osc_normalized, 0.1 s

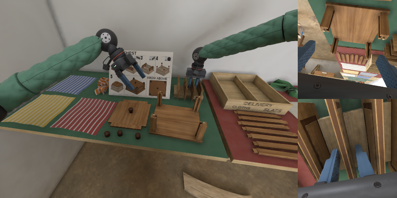R 834 -397 65, 1 0 -100, 30 95 1, 28. L 659 -25 224, -31 -55 -78, 88 -48 0, 110. Camera 150 -13 503, 79 -10 -60, -13 -99 0

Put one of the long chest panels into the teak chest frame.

[0.000, 0.000, 0.000, 0.000, 0.000, 0.000, 0.99, 0.000, 0.000, 0.000, 0.000, 0.000, 0.000, -1.00]
